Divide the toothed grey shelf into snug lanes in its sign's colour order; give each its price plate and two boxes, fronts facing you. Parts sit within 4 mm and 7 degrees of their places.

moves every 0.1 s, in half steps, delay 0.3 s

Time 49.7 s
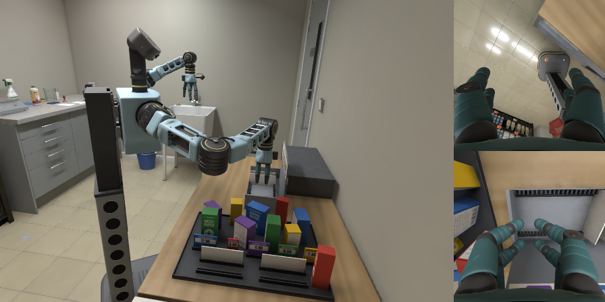C520 R542616476500600500516500599014t519485631i519515631m481515631r481485631e493568418 L450557632500600500543500410112t519566631i519434631m481434631r481566631e382536636

R432498336498498501500e371388438
R430498337e371398457
R430496337501498502500
R430496337
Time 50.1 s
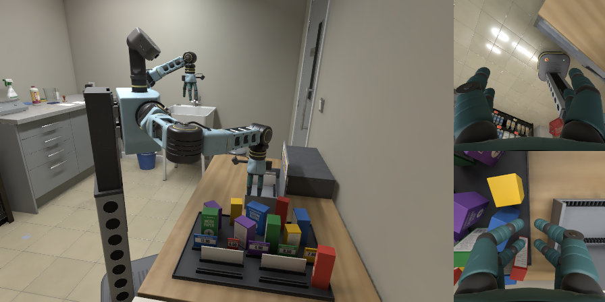C520 R532617451500600500515500599014t519485631i519515631m481515631r481485631e473551403 L450557632500600500543500410112t519566631i519434631m481434631r481566631e382536636

R432498336500498500500
R433502338
R434510344e419470503
R443532367e445490502
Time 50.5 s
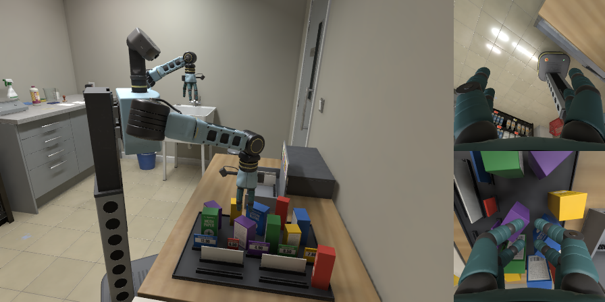C520 R522616425500600501513499599014t519485631i519515631m481515631r481485631e454537399 L450557632500600500543500410112t519566631i519434631m481434631r481566631e382536636

R456556396498498501500
R472566436
R485560467
R494540490
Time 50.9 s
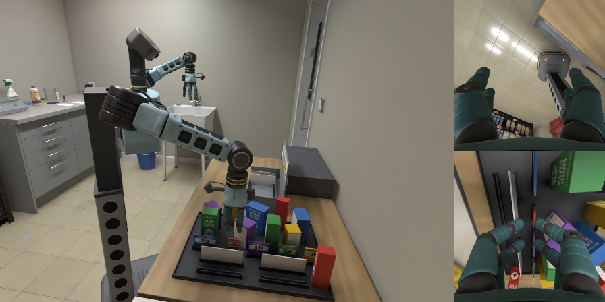C520 R513620402500600501513499599014t519485631i519515631m481515631r481485631e443534399 L450557632500600500543500410112t519566631i519434631m481434631r481566631e382536636

R496520498
hold
hold
hold
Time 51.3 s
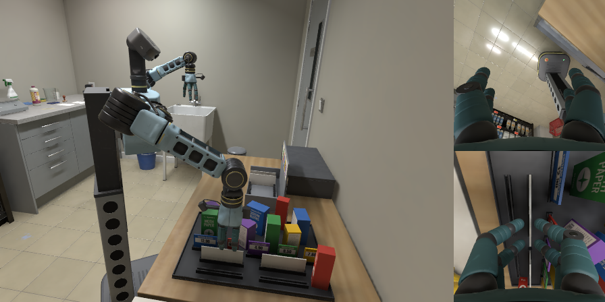C520 R511628398499600500512500599014t519485631i519515631m481515631r481485631e445535399 L450557632500600500543500410112t519566631i519434631m481434631r481566631e382536636

hold
hold
hold
R499498503
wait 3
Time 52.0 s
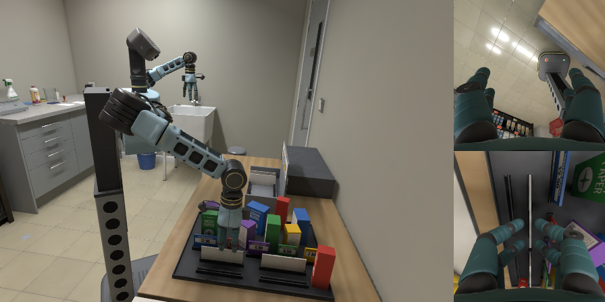C520 R511628398500600500512500599014t519485631i519515631m481515631r481485631e445535399 L450557632500600500543500410112t519566631i519434631m481434631r481566631e382536636

hold
R498512501
R498526501
R498538501
R497542499t500505500i500496500m500496500r500504500
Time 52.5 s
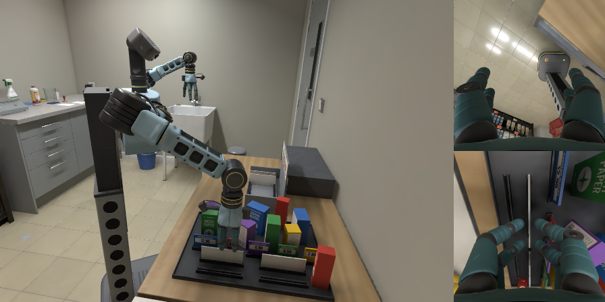C520 R511628399500600500512500599014t519485631i519515631m481515631r481485631e445535399 L450557632500600500543500410112t519566631i519434631m481434631r481566631e382536636

R497532499
Rt500505500i500496500r500504500
R497506499499502498500t500505500i500496500m500496500r500504500
R498500501t500505500i500496500m500496500r500504500
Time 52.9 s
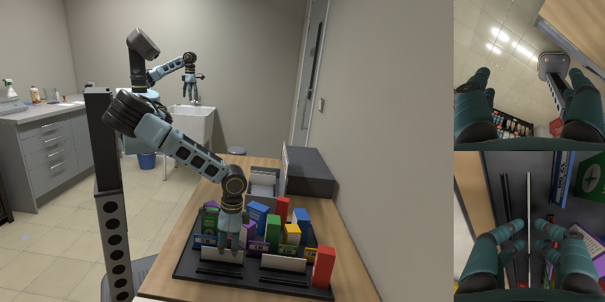C520 R511634399499600500512500599010t519487631i519513631m481513631r481487631e448537398 L450557632500600500543500410112t519566631i519434631m481434631r481566631e382536636

Rt500505500i500496500m500496500r500504500
R498496501t500501500i500498500m500496500r500504500
R497482499t500501500m500499500r500501500
R497462499t500505497i500494497m500494497r500505497
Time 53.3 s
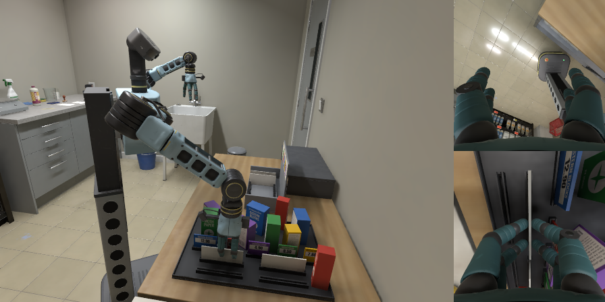C520 R511636399500600500513500599001t519492631i519509631m481509631r481491631e448537398 L450557632500600500543500410112t519566631i519434631m481434631r481566631e382536636

R497426499t500508496i500489495m500490495r500509495e465484504
R498396501t500510495i500486493m500487493r500512494e456476507
R500374504i500487494m500488495e452474509
R503364512t500508496m500489495e459474510
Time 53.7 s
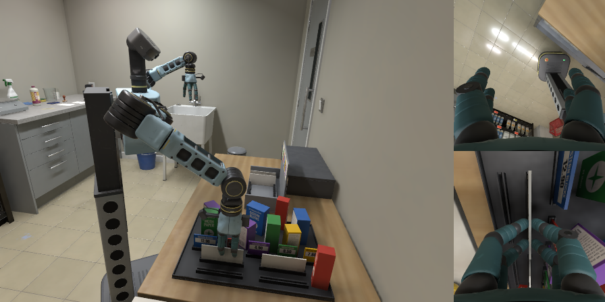C520 R511633399500600500513500599000t519493631i519509631m481508631r481493631e446535399 L450557632500600500543500410112t519566631i519434631m481434631r481566631e382536636

R512366532
R523380559
R538418596
R552458629
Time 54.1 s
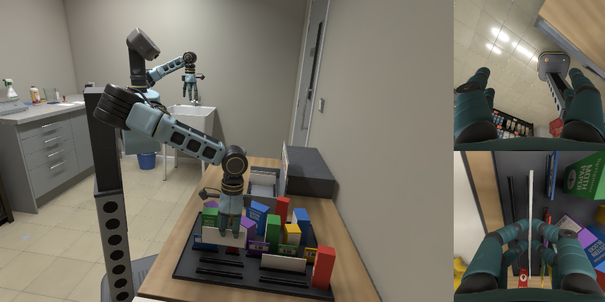C520 R512613400500600499513501599000t519494630i519508631m481508630r481493630e439531400 L450557632500600500543500410112t519566631i519434631m481434631r481566631e382536636

R563494651
R566514661503502501500e610544494
R566524665
R566526665
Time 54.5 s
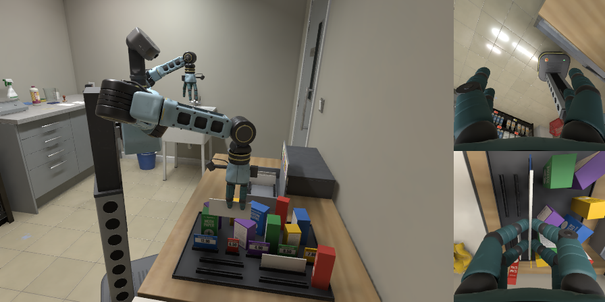C520 R518601415500600499513501599000t519494630i519508631m481508630r481493630e447531400 L450557632500600500543500410112t519566631i519434631m481434631r481566631e382536636

R566526665
R566528665502502499500
R567528667
R567528667
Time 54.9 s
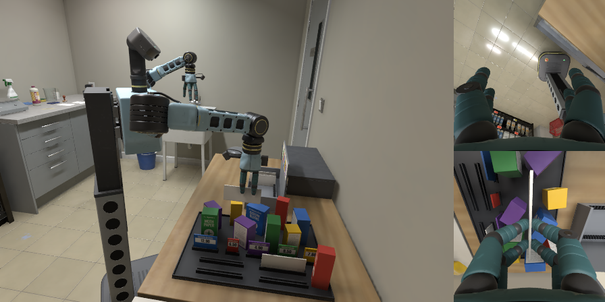C520 R529604440499600499514501599000t519494630i519508631m481508630r481493630e467543401 L450557632500600500543500410112t519566631i519434631m481434631r481566631e382536636

R567526667501504497500e626634625
R566526668
R565528666501502497500
R561536661
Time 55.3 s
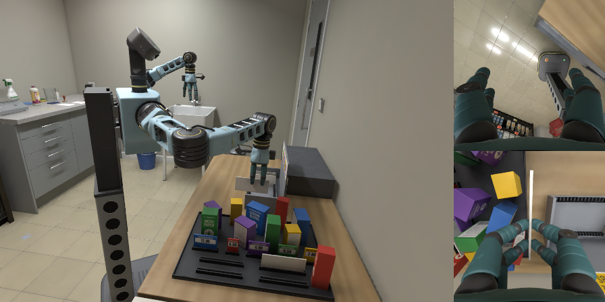C520 R540609466499600500514501599000t519494630i519508631m481508630r481493630e490568415 L450557632500600500543500410112t519566631i519434631m481434631r481566631e382536636

R552554636501500497500
R541572606
R524574565
R511566531
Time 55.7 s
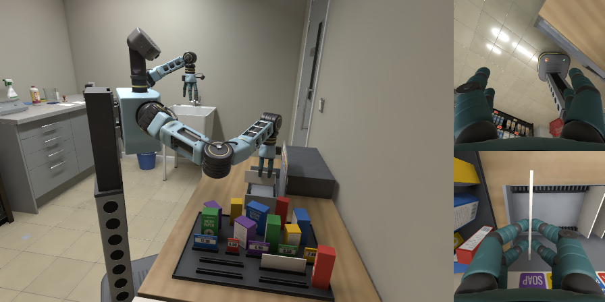C520 R550614491499600500516500599000t519494630i519508631m481508630r481493630e503578437 L450557632500600500543500410112t519566631i519434631m481434631r481566631e382536636

R502544511
R500524500
hold
hold
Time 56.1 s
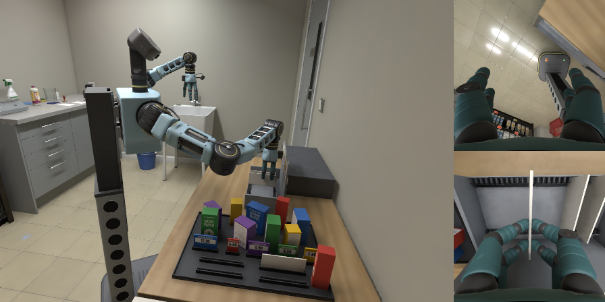C520 R554625502499600500516501599000t519494630i519508631m481508630r481493630e505581445 L450557632500600500543500410112t519566631i519434631m481434631r481566631e381536636

hold
hold
hold
hold
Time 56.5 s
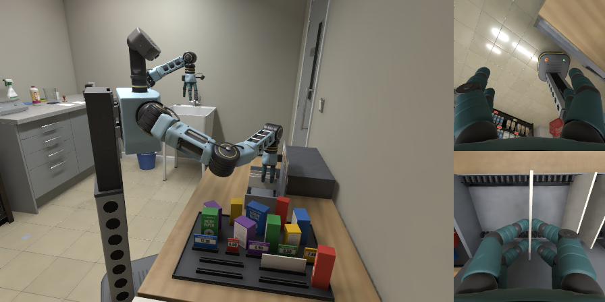C520 R554627502500600500516500599000t519494630i519508631m481508630r481493630e504582445 L450557632500600500543500410112t519566631i519434631m481434631r481566631e381536636

hold
R498498497
hold
Rt500507497i500487493
hold
R497500499
hold
R497502499
R496504498500496500500
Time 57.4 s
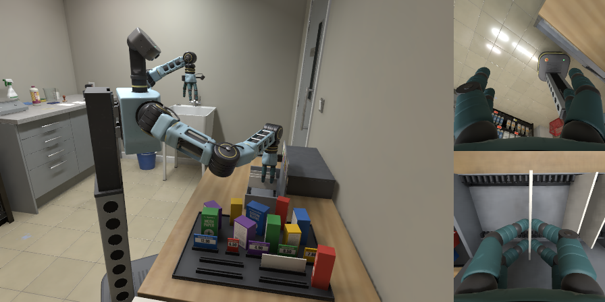C520 R554626502500600500516500599000t519494631i519508630m481507630r481493630e504582445 L450557632500600500543500410112t519566631i519434631m481434631r481566631e381536636

R496508498
R496510498
R497514499
R499518498
R499522498
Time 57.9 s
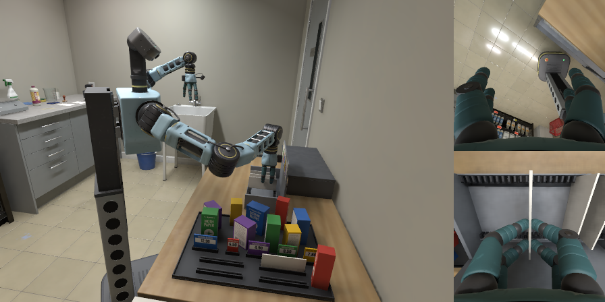C520 R554627502500600500514500599000t519494631i519508630m481507630r481493630e504582445 L450557632500600500543500410112t519566631i519434631m481434631r481566631e381536636

R499524498
R499520498
R497514499
hold
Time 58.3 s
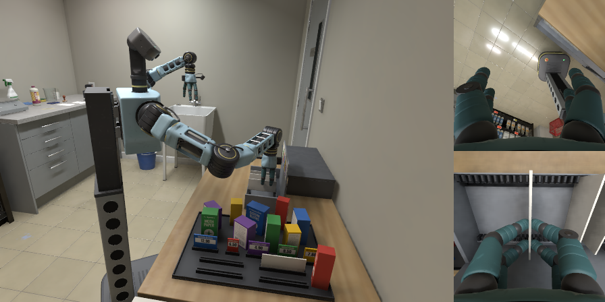C520 R554631502500600500514500599000t519494631i519508630m481508630r481493630e504583445 L450557632500600500543500410112t519566631i519434631m481434631r481566631e381536636

hold
hold
R499500498
Rt500505498i500490496m500491496r500508496
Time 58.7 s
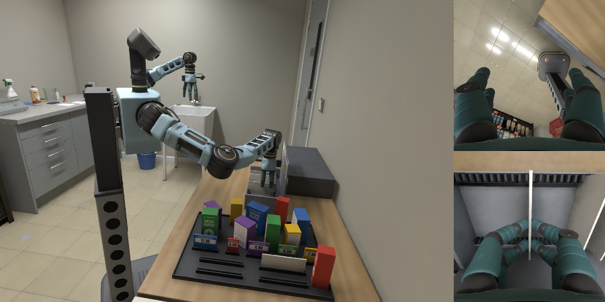C520 R554633502500600500514500599000t519494631i519508630m481507630r481493630e503584445 L450557632500600500543500410112t519566631i519434631m481434631r481566631e381536636

Rt500502500i500497499m500497499r500503499
Rt500499500i500501500m500501500r500499500
Rt500497500i500503500m500503500r500497500
Rt500496500i500504500m500504500r500496500
hold
Rt500496500i500502500
Rm500502500r500498500
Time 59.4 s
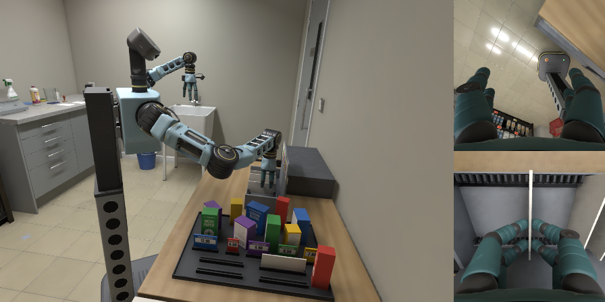C520 R554633502500600500514500599004t519491631i519511631m481510631r481490630e503584445 L450557632500600500543500410112t519566631i519434631m481434631r481566631e382536636

R499496498
R499482498t500499500i500501500
R499462498r500499500
R499430494
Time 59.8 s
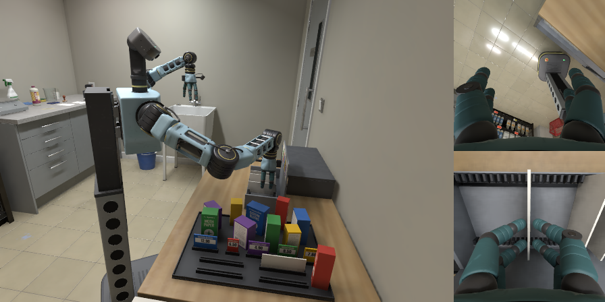C520 R554633502500600500514500599009t519487631i519513631m481513631r481488631e503584445 L450557632500600500543500410112t519566631i519434631m481434631r481566631e381536636

R498402485
R498394453
R496406414
R495436373
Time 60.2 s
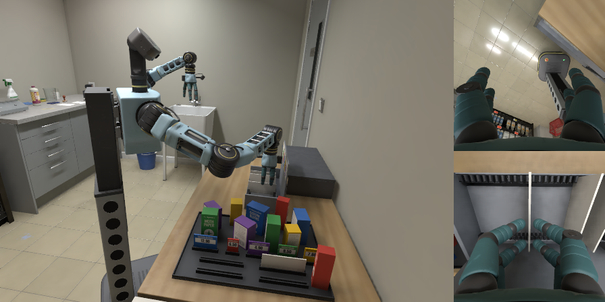C520 R554624501500600500514500599010t519487631i519514631m481513631r481487631e504581444 L450557632500600500543500410112t519566631i519434631m481434631r481566631e381536636

R496464343t500498500i500502500m500502500r500498500
R496484326498498501500
R495492320
R496494322
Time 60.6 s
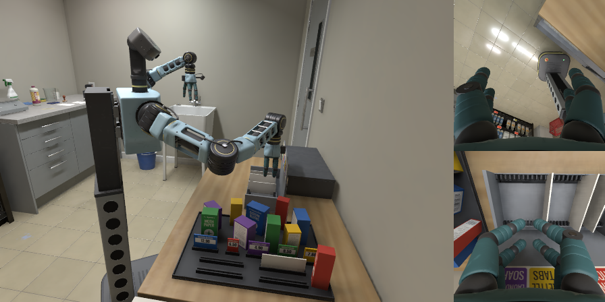C520 R554612486500600500514500599011t519487631i519514631m481513631r481487631e501575432 L450557632500600500543500410112t519566631i519434631m481434631r481566631e381536636

R494494323
R494494323
R494494323500500500500
R496494322
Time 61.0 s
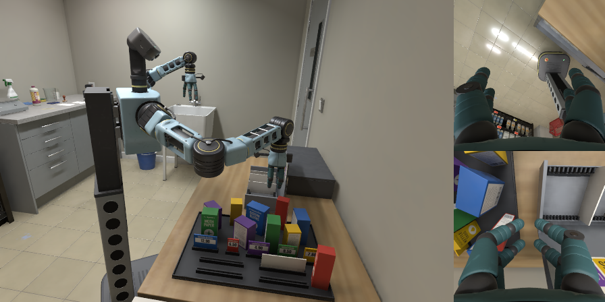C520 R554611457500600500513500599014t519485631i519515631m481515631r481485631e491568415 L450557632500600500543500410112t519566631i519434631m481434631r481566631e382536636

R496494322
R496494322
R494498323
R493514333497498499500
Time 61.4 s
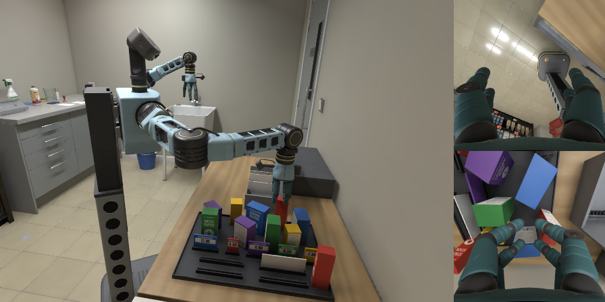C520 R554611429500600501513499599014t519485631i519515631m481515631r481485631e480557406 L450557632500600500543500410112t519566631i519434631m481434631r481566631e382536636

R494534351
R496566389
R497590428
R498590464
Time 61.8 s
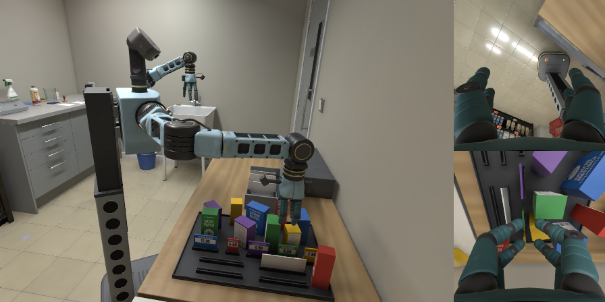C520 R553612402500600501512499599014t519485631i519515631m481515631r481485631e477553404 L450557632500600500543500410112t519566631i519434631m481434631r481566631e382536636

R496576486
R496548498
hold
hold
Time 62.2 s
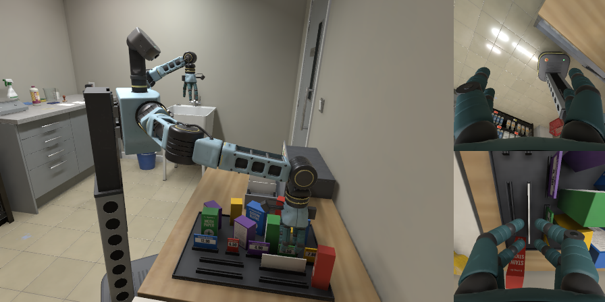C520 R553625393500600500512500599014t519485631i519515631m481515631r481485631e479557405 L450557632500600500543500410112t519566631i519434631m481434631r481566631e382536636

hold
hold
hold
hold
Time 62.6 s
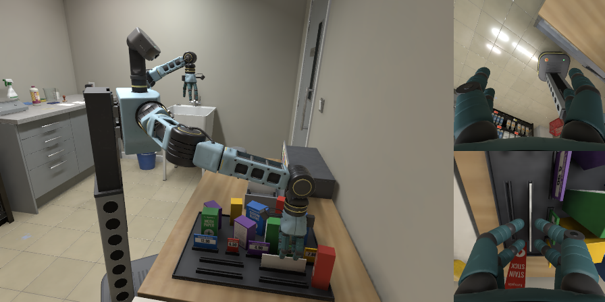C520 R553629393500600500512500599014t519485631i519515631m481515631r481485631e479558406 L450557632500600500543500410112t519566631i519434631m481434631r481566631e382536636

R498498504
hold
hold
R497498502
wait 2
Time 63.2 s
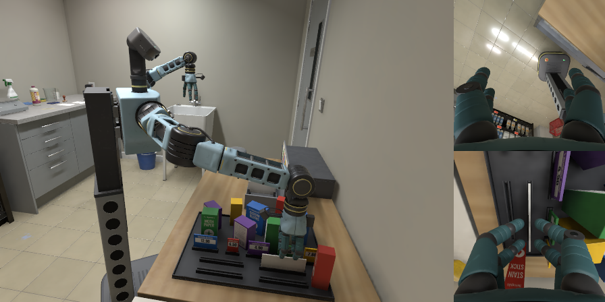C520 R553629393500600500512500599014t519485631i519515631m481515631r481485631e479558405 L450557632500600500543500410112t519566631i519434631m481434631r481566631e382536636

hold
R498510501
R500524500
R500536500
R498540501t500505500i500496500m500496500r500504500
R497530499
Rt500505500i500496500m500496500
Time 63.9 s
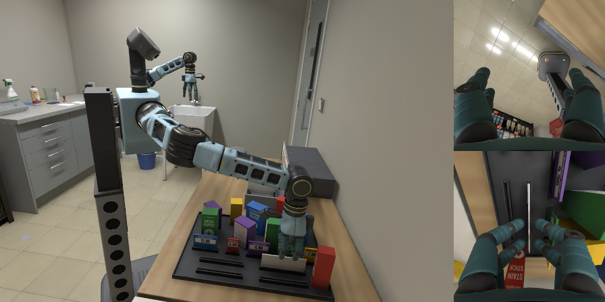C520 R553631394500600500512500599014t519485631i519515631m481515631r481485631e480559406 L450557632500600500543500410112t519566631i519434631m481434631r481566631e382536636

Rt500505500i500496500m500496500r500504500
Rt500505500i500496500m500496500r500504500
Rt500505500i500496500m500496500
R498496501t500501500i500496500m500496500r500504500
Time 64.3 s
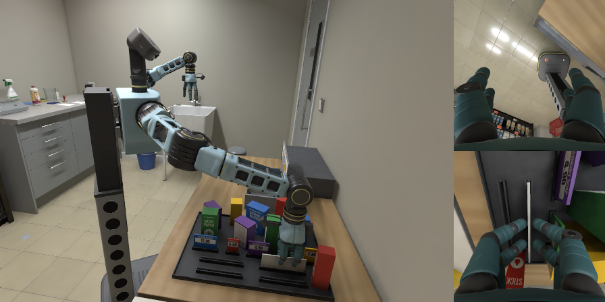C520 R553636393500600500512500599005t519490631i519512631m481511631r481489631e480561406 L450557632500600500543500410112t519566631i519434631m481434631r481566631e382536636

R498482501i500501500m500501500r500504500
R498462501t500502499i500499499m500499499r500499500
R497428499t500506498i500494498m500494498r500504498
R497396502t500509496i500488495m500488495r500508496
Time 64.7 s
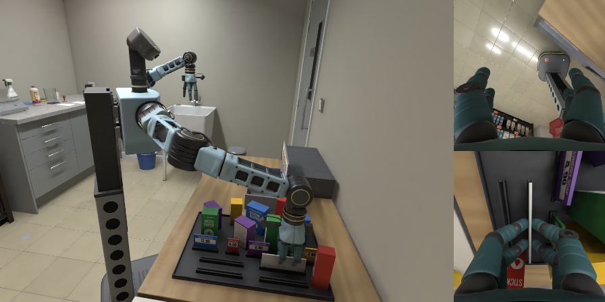C520 R553635393500600500512500599001t519493632i519509631m481509631r481492631e480560406 L450557632500600500543500410112t519566631i519434631m481434631r481566631e382536636

R495374503t500510496i500485494m500486494r500513494
R493364511t500509496
R486366531
R478376554501502502500
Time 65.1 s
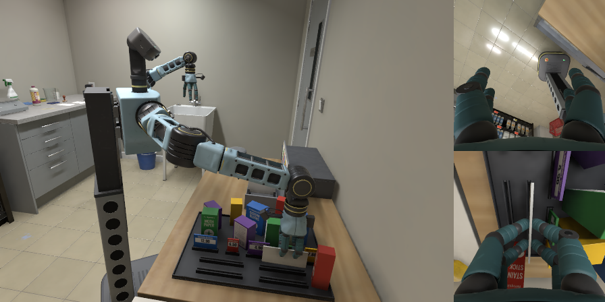C520 R554624394500600500512500599000t519494631i519509631m481507631r481492631e478555405 L450557632500600500543500410112t519566631i519434631m481434631r481566631e382536636

R465410595e465462488
R452446628e462464487
R444482653e463468489
R438502664503502501500e474480492
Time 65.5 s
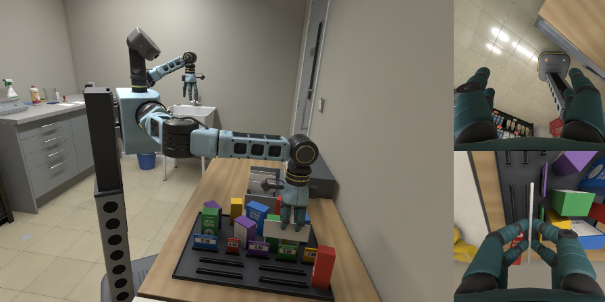C520 R552604399500600500513500599000t519495631i519509631m481507631r481493631e474549403 L450557632500600500543500410112t519566631i519434631m481434631r481566631e382536636

R438514668
R440518671503502501500
R450520673
R461520675
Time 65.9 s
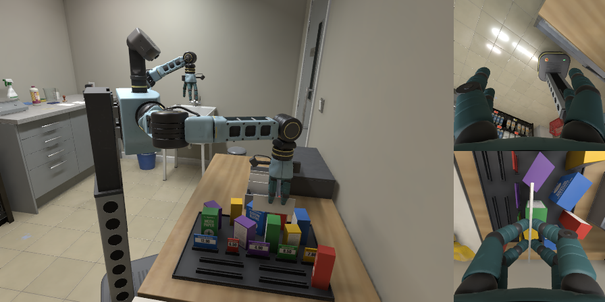C520 R544600421500600499514501599000t519495631i519509631m481507631r481493631e469545402 L450557632500600500543500410112t519566631i519434631m481434631r481566631e382536636

R482520675503502501500
R502520675
R533520671
R554522663503502501500
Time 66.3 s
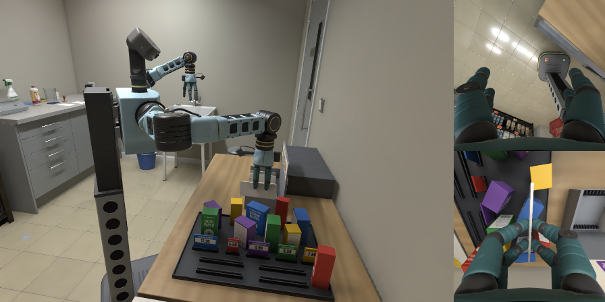C520 R536603448500600499514501599000t519495631i519509631m481507631r481493631e477552404 L450557632500600500543500410112t519566631i519434631m481434631r481566631e382536636

R566534649
R564552629
R548578595
R530596559
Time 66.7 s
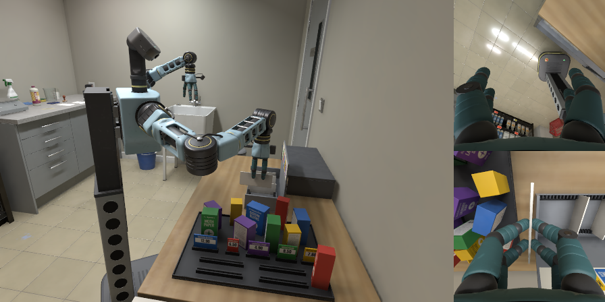C520 R542607475499600500515500599000t519495631i519509631m481507631r481493631e495572422 L450557632500600500543500410112t519566631i519434631m481434631r481566631e382536636

R513594527
R505578509501500497500
R502548499
hold
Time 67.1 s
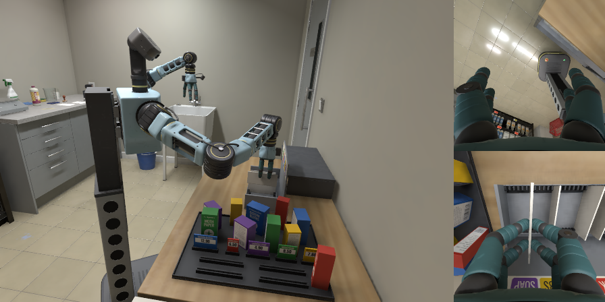C520 R549618490499600500516501599000t519495631i519509631m481507631r481493631e500580434 L450557632500600500543500410112t519566631i519434631m481434631r481566631e381536636

hold
R499502498
hold
hold
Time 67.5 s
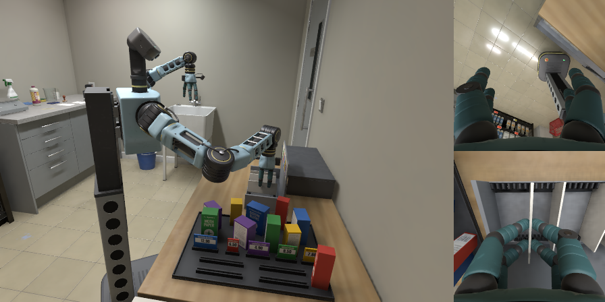C520 R550626491499600500516500599000t519495631i519509631m481507631r481493631e500581434 L450557632500600500543500410112t519566631i519434631m481434631r481566631e381536636

hold
hold
R498500497
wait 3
R499498498
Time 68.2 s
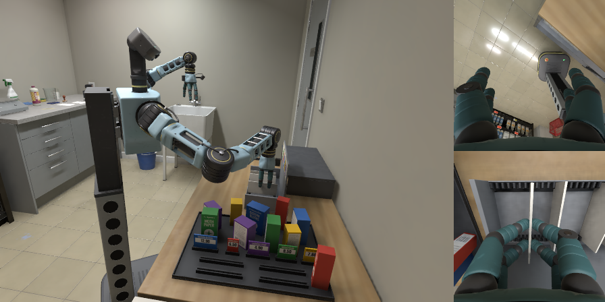C520 R550627490500600500516500599000t519495631i519509631m481507631r481493631e500581433 L450557632500600500543500410112t519566631i519434631m481434631r481566631e382536636

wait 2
R498502497502496499500
R496506498502492499500
R496510498t500508497i500486493m500489495r500512494
R496512498
R496516498
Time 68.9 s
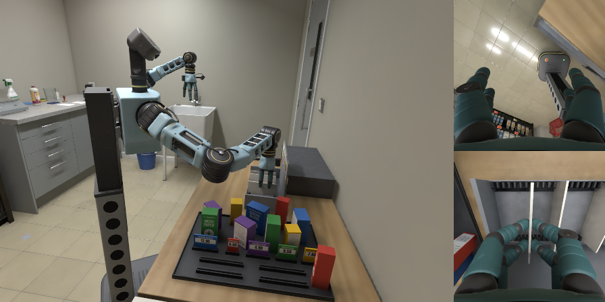C520 R550627490500600500514500599000t519495631i519509631m481507631r481493631e499581433 L450557632500600500543500410112t519566631i519434631m481434631r481566631e382536636

R499520498
R499522498
R499522498502500499500
R497516499
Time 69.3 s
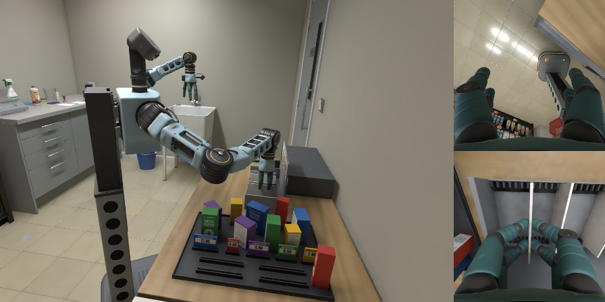C520 R550629490500600501512499599000t519494631i519509631m481507631r481493630e499582433 L450557632500600500543500410112t519566631i519434631m481434631r481566631e382536636

hold
hold
hold
Rt500506497i500489495m500492496r500509495
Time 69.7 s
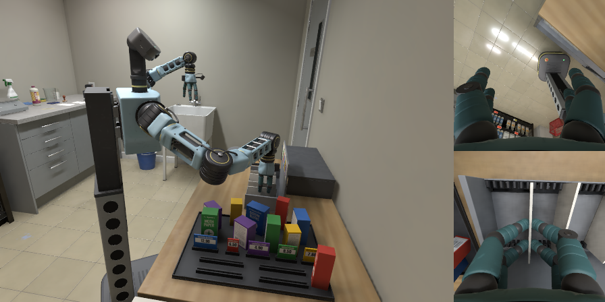C520 R550632490500600501512499599000t519494631i519508631m481507631r481493630e498583432 L450557632500600500543500410112t519566631i519434631m481434631r481566631e382536636

Rt500502499i500496499m500497499r500503499
Rt500499500i500501500m500501500r500499500
Rt500497500i500503500m500503500r500497500
Rt500495500i500505500m500505500r500495500
Rt500492500i500506500m500507500r500493500
R499500498t500494500i500504500m500504500r500496500
Rt500497499i500501499m500501500
R499496498
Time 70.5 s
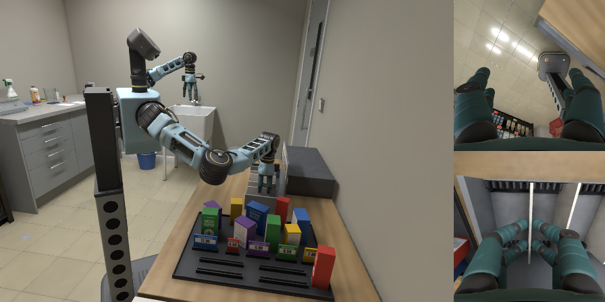C520 R550633490500600501512499599006t519490632i519512631m481511631r481489631e498583432 L450557632500600500543500410112t519566631i519434631m481434631r481566631e382536636

R499482498t500501500i500499500
R498460497500498500500
R495428491500486500500
R491406480500468500500
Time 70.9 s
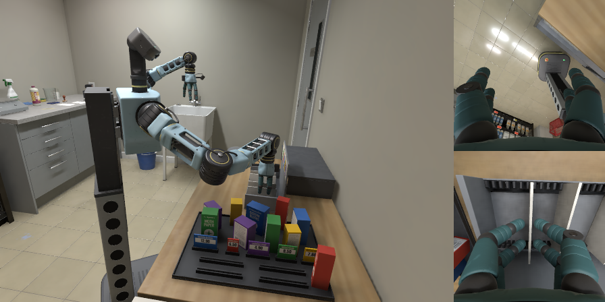C520 R550633490500600501512499599012t519486631i519514631m481514631r481486631e498583432 L450557632500600500543500410112t519566631i519434631m481434631r481566631e382536636

R484414461500434500500
R477440444500404500500t500494500i500505500m500506500r500494500
R473466430498382501500t500482500i500517500m500518500r500482500
R470484425498374501500t500471500i500529500m500529500r500471501
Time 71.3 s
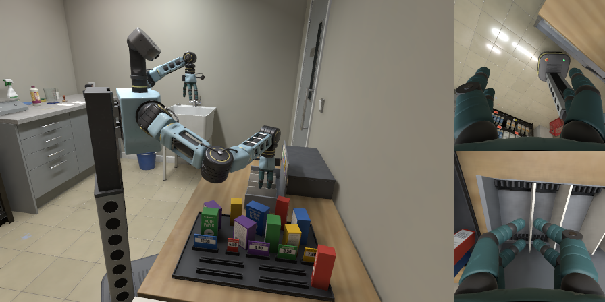C520 R549622488500600501503499600011t519487631i519514631m481513631r481486631e499578430 L450557632500600500543500410112t519566631i519434631m481434631r481566631e382536636

R469492423498370501500t500474500i500527500m500527500r500473500
R469496423498370501500
R468496426500370500500t500493499
R468494426500370500500
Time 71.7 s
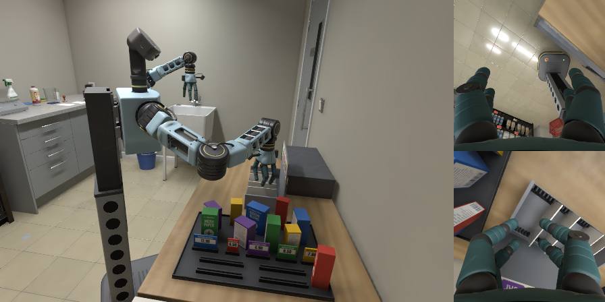C520 R545616478500600501444499583050t519465632i519532632m481532632r481467632e494572420 L450557632500600500543500410112t519566631i519434631m481434631r481566631e382536636

R470494425500368500500r500499500
R469494423498368501500
R469496423498368501500
R469494423500370500500
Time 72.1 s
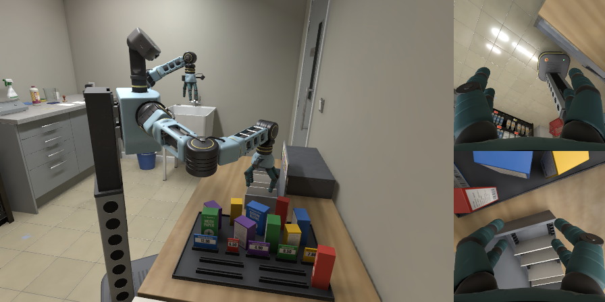C520 R541615466500600501404500527074t519454631i519545631m481545631r481455631e486564411 L450557632500600500543500410112t519566631i519434631m481434631r481566631e382536636

R468496426500370500500
R468494426500370500500e444436475
R468494426500368500500
R469494423500368500500
